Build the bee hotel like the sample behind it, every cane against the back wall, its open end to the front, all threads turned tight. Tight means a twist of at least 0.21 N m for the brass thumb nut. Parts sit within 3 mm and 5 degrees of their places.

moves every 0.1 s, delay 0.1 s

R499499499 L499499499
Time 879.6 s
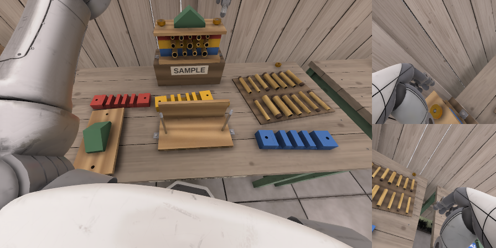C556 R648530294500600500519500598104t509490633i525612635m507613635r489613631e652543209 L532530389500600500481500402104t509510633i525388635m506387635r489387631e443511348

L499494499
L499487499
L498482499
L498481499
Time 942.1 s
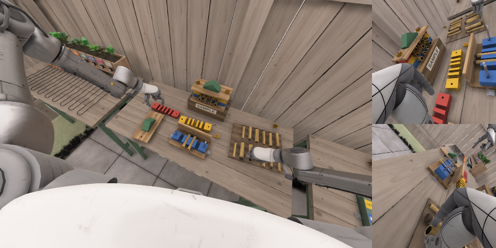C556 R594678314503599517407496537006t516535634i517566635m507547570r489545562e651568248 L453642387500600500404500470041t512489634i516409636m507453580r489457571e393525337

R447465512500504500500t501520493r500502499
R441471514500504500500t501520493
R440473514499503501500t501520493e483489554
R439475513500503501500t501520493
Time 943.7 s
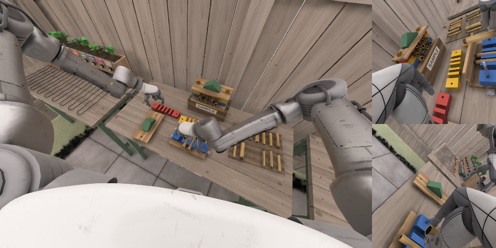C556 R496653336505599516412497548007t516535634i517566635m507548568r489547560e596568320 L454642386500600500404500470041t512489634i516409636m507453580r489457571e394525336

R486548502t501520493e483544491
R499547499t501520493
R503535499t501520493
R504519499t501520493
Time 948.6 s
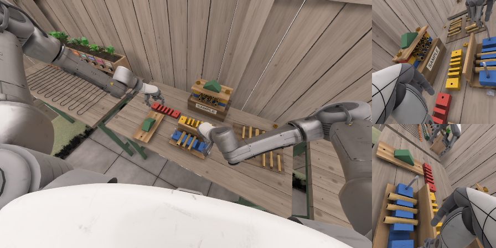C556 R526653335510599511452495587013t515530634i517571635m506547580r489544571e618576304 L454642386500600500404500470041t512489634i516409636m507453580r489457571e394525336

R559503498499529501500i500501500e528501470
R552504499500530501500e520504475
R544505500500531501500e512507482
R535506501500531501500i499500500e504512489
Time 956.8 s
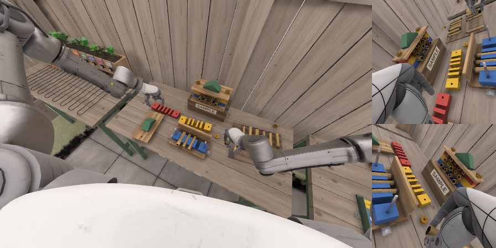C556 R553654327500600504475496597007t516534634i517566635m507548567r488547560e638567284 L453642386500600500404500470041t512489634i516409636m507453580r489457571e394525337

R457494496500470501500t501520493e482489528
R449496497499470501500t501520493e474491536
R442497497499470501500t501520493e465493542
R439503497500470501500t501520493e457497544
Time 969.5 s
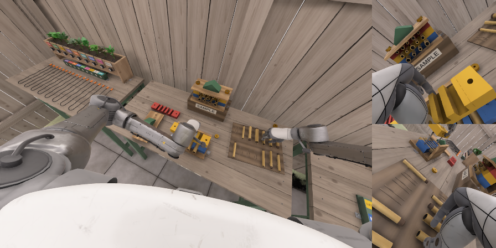C556 R628679343502599516407496537011t515531634i516570636m507547580r489544572e646570267 L509657342494600507460504409035t513486634i517418636m507452568r489453560e416596335

L499505499
L499504499
L499503499
hold
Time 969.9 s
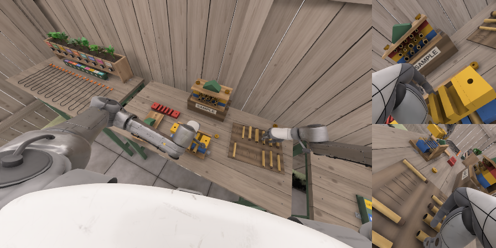C556 R628679343502599516407496537011t515531634i516570636m507547580r489544572e646570267 L509660342494600507460504408035t513486634i517418636m507452568r489453560e416597334

hold
hold
L498506499501499500500e503500501
L498514500e503504498
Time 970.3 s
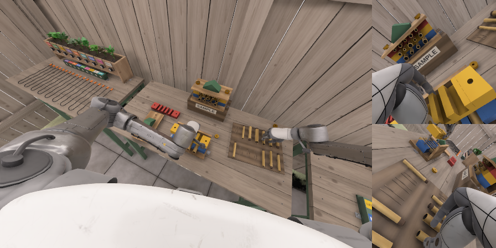C556 R628679343502599516407496537011t515531634i516570636m507547580r489544572e646570267 L509661342494600507460504408035t513486634i517418636m507452568r489453560e416598334

L499520499e503509495
L499523499e502510494
L499523499500500500500
L498521499
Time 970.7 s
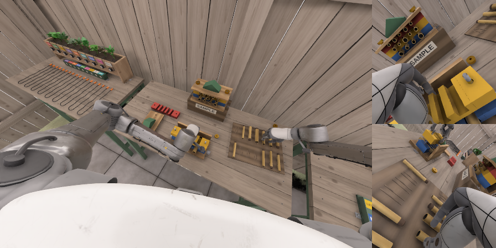C556 R628679343502599516407496537011t515531634i516570636m507547580r489544572e646570267 L509670342494600507461504408035t513486634i517418636m507452568r489453560e417601332

L499515499
L499510499
L499504499
hold
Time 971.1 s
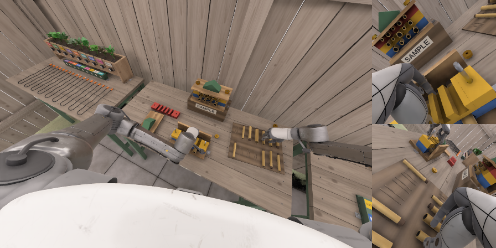C556 R628679343502599516407496537011t515531634i516570636m507547580r489544572e646570267 L509676342494600507461504408035t513486634i517418635m507452568r489453560e418604330

hold
L499499500
hold
hold
hold
L499499499
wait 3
Lt505474496i502525494
L499500499t502488499i500512498
L498501499t500501500i500500501
Li500499500
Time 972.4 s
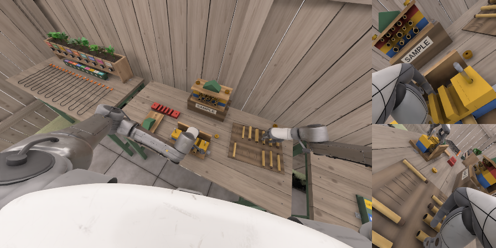C556 R628679343502599516407496537011t515531634i516570636m507547580r489544572e646570267 L510676342494600507461504408036t513487634i517418635m507452568r489453560e417604330

L498501499
Lt500501500i500500499
Lt500501500i501499500
Lt499505500i500495500m500500501r500501501
Lt500504500i500492500m500501506r500502505
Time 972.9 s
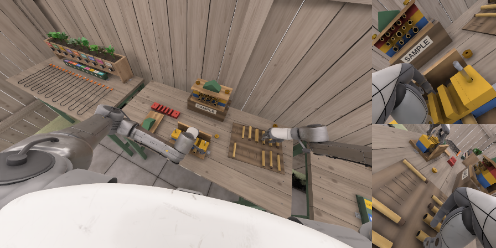C556 R628679343502599516407496537011t515531634i516570636m507547580r489544572e646570267 L509676342494600507461504408039t512488634i517415635m507452568r489453560e417605330

Lt500502500i499494500m500502508r500503507
Lt500498500i499498500m500502508r500503507
Lm500500506r500501506
Lm500499504
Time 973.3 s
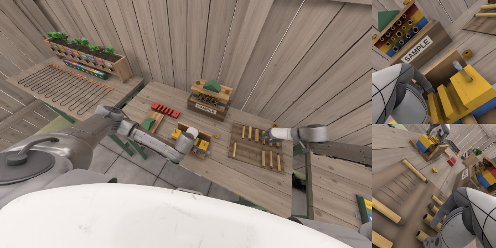C556 R628679343502599516407496537011t515531634i516570636m507547580r489544572e646570267 L509676342494600507461504408044t512491634i517409636m507454575r489456567e417605330

Lt500499500m500499503r500500503
hold
hold
L499491499
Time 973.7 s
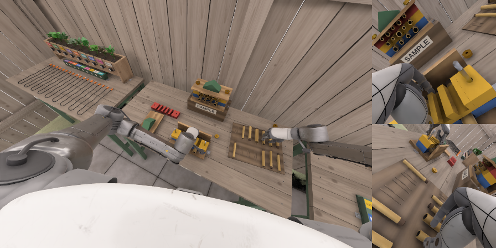C556 R628679343502599516407496537011t515531634i516570636m507547580r489544572e646570267 L509676342494600507461504408042t512489634i516409636m507453580r489457571e417605330

L499481499
L499472500
L499469499e499485511
L499470499e501485511
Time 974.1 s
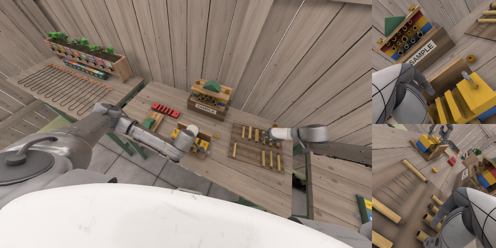C556 R628679343502599516407496537011t515531634i516570636m507547580r489544572e646570267 L509668342494600507461504408042t512489634i516409636m507453580r489457571e417602331

L499477499e501488508
L499487500
L499495499
hold
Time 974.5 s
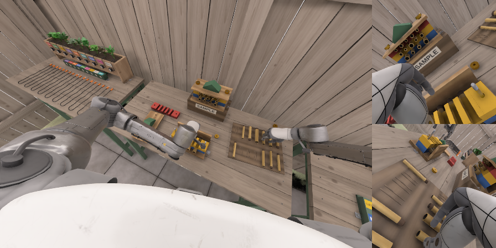C556 R628679343502599516407496537011t515531634i516570636m507547580r489544572e646570267 L509660342494600507461504408042t512489634i516409636m507453580r489457571e416598334

L499499499
hold
Lt500502501i501497501m500500505
Lt499508501i503490501m499495524
Lt497515500i506483500m498470547
Lt497518499i506483499m499444548
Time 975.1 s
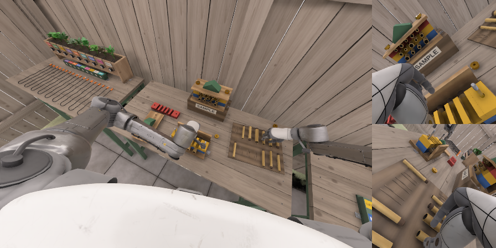C556 R628679343502599516407496537011t515531634i516570636m507547580r489544572e646570267 L509660342494600507461504408051t511494635i518403637m507452595r489457571e416598334

Li506489498m500445530
Li504495499m503460509
Lm502482501
hold
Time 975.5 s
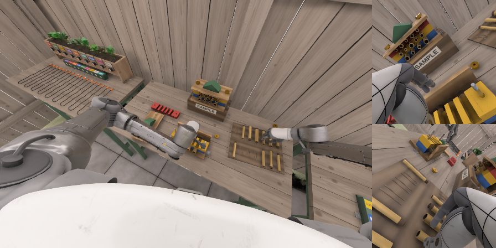C556 R628679343502599516407496537011t515531634i516570636m507547580r489544572e646570267 L509660342494600507461504408102t509510633i525390636m506392635r489457571e416598334

R499500499 L499498499
R499506498 L499489499
R499513498501500499500 L498477501t500499500i500501500m500501499
R499517498 L493466508e492479510
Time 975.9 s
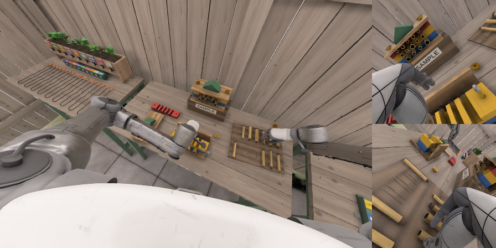C556 R628681342502599516407496537011t515531634i516570636m507547580r489544572e645571267 L509657342494600507461504408104t509510633i526388635m507387636r489457571e416597335

R499516498t500503500i500497500 L486463517500501500500t500497501m500501500e484470511
R499509499t501506500i501493500 L477477529499501499500i500502500m500502500e472470505
L470496538499501499500t501496500i500503500m500503500e465475498
Rt501505500i501493500 L467509542499501498500t500499500i500502500m500501500e465480493
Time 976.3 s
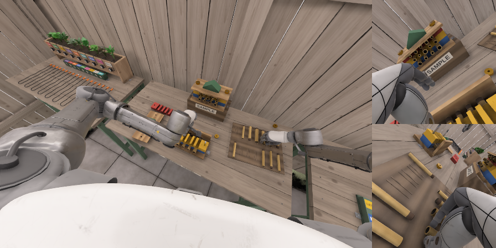C556 R628687342502599517407496537006t516535634i517566636m507547580r489544572e643576268 L503646351494600507460504409101t509507634i525390635m507389635r489457571e409587338

R498498499t500504499i500494498 L467513543500501498500t500494501i500504501m500503501r500500499e469484491
Rt501512496i502487495m500500498r500500497 L467514543500501498500t500500499i500502500m500502500r500499500e473486491
Rt502520493i503480492m500500496 L467514543t501496500i500505500m500505500r500500501
Rt502523492i504479492r500500497 L467514543500501498500i500504500m500504500r500500501
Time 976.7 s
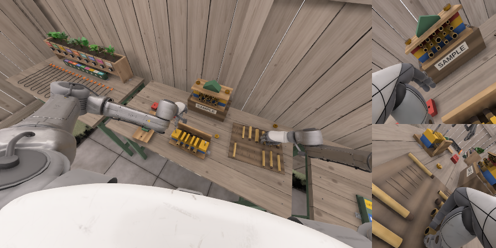C556 R628686342503599517407496537004t516535634i517563635m507547579r489544570e644576267 L490651369496600506458504409094t510503634i525394636m507392635r489456571e396579334

Rt502522492i504479492m500500497r500500497 L467514543500501498500t501495500i500505500m500505500
Rt502522492m500500497r500500497 L467514543500501498500i500504500m500505500
Rt502522492m500500497r500500497 L467514543500501498500t501496500i500504500m500505500e494493498
Rt502521492i502479491m500500497r500500497 L467514543500501498500t501496500i500503500m500505500
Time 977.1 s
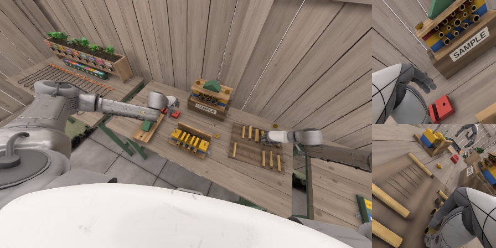C556 R628686342503599517407496537002t516537634i519563636m507547575r489544566e644576267 L477658387499600505457504410083t511499634i525400635m507398635r489457572e390576331

Rt502521492m500500497r500501497 L468514543500501499500t500495500m500502500r500500499
Rt503521492m500500497r500501497 L468514542500501499500t500499500
Rt503521492m500500497r500501497 L469515542500501498500t500497500i500504500m500503500
Rt503521492m500500497 L471521537i500501500m500501500
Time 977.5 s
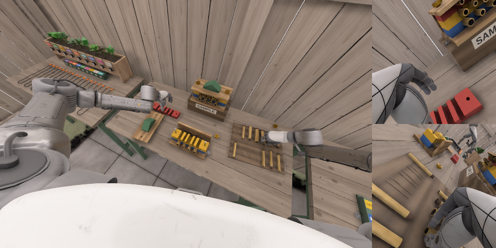C556 R628687342503599517407496537002t516537634i519563636m507547571r489545563e644576267 L464664406501600504455503411077t511495634i525402635m507401635r489457571e389574332

Rt503521492m500501498r500501498 L476527530500501499500t500491500i500504500m500504500r500500499
L486529517t500498500i500502500m500502500r500500501
L495525506t500497500r500500501
L500515499t500502500m500502500r500500501
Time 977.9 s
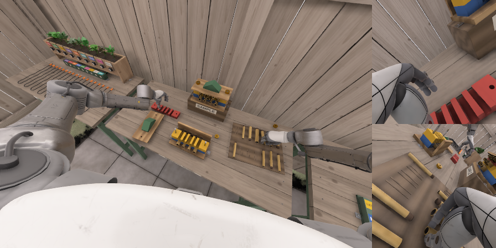C556 R628687342503599517407496537003t516537634i519563636m507548569r489546561e644576267 L456675416502600503454503411068t512490634i525406635m507405635r489457571e395578334

L500505498
hold
hold
hold
hold
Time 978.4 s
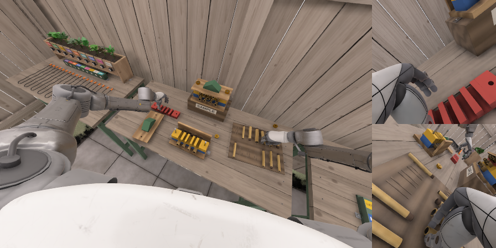C556 R628687342503599517407496537003t516537634i519563636m507548569r489546560e644576267 L456678417502600503454504411068t512491634i525406635m507407635r489457572e396582333

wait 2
R498498499
hold
Rt505522492m500501499r500501500
hold
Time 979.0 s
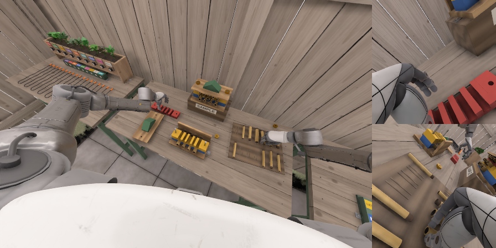C556 R628686342503599517407496537003t516537634i519563636m507548568r489546560e644576267 L456678417502600503454504411068t512491634i525406635m507407635r489457572e396582333

R500497499t505522492
R500488499t506522492
R497477499t506522492
R488465497t506522492
R475459494500501501500t506522492
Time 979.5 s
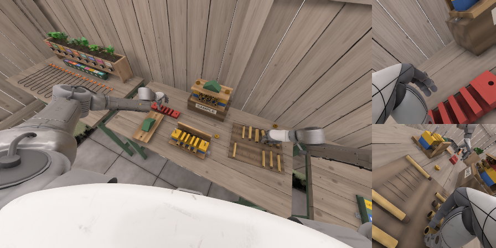C556 R628682342503599517407496537003t516537634i519563636m507549568r489547560e645572266 L456678416502600503454504411068t512491634i525406635m507407635r489457572e396582333

R458465490500502501500t506522492
R444474488500502500500t506522492
R438480488500502500500t506522492
R437482488500502501500t507522492
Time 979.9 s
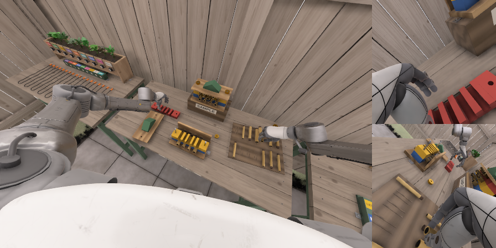C556 R612668339503599517408497539003t516537634i519563636m507549568r489547560e649560263 L456678417502600503454504411068t512491634i525406635m507407635r489457572e396582333

R438483487500502501500t507522492
R438482487500502501500t507522492
R438482487500502501500t507522492
R437482487500502500500t507522492
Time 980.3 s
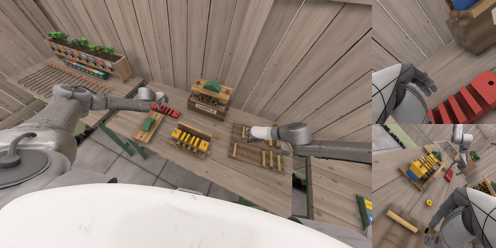C556 R587661334504599517409496542003t516537634i519563636m507549568r489547560e649555266 L456678417502600503454504411068t512491634i525406635m507407635r489457572e396582333

R436483489500502500500t507522492
R436485491500502501500t508522492
R436488495500502501500t508522492
R435490498t508522492
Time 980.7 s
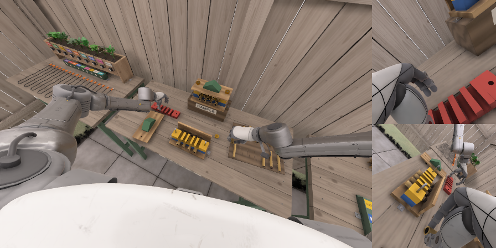C556 R561655330504599517411496545003t516537634i519563636m507549568r489547560e643553280 L456678417502600503454504411068t512491634i525406635m507407635r489457572e397582333

R435493501500501500500t508522492
R435495504t508522492
R435496507500501500500t508522492e450514548
R435498508t509522492e446511546
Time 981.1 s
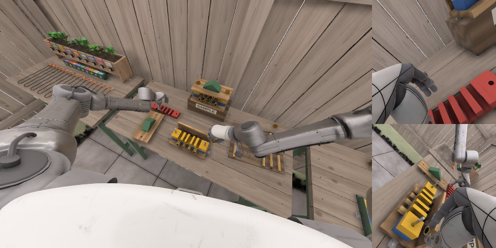C556 R534652331504599516412496547003t516537634i519563636m507549568r489547560e628558299 L456678416502600503454504411068t512491634i525406635m507407635r489457572e397582333

R436498509t509522492e444511540
R436498509501501500500t509522492e443510535
R436499508t509522492e441511530
R439503508501501501500t509522492e443514523
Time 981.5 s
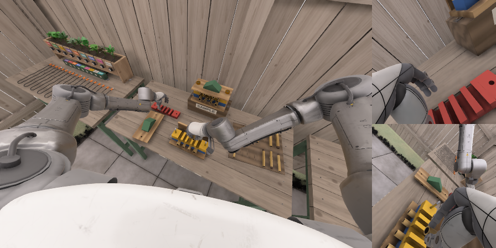C556 R507652335505599516412497548003t516537634i519563636m507549568r489547560e605562317 L456678416502600503454504411068t512491634i525406635m507407635r489457572e397582333

R452518506t510522492e454522513
R468533504t510522492
R485537502t510522492
R497529500t510522492
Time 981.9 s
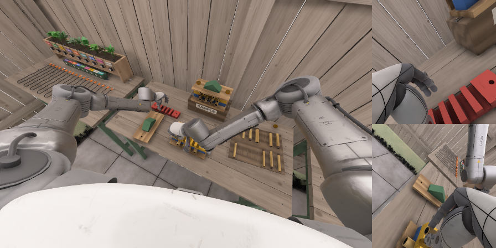C556 R487659338505599516413497549003t516537634i519563636m507549568r489547560e586571323 L457678416502600503454504411068t512491634i525406635m507407635r489457572e397582333

R503516499t510522492
Rt510522492
R501500499t511522492
Rt511522492
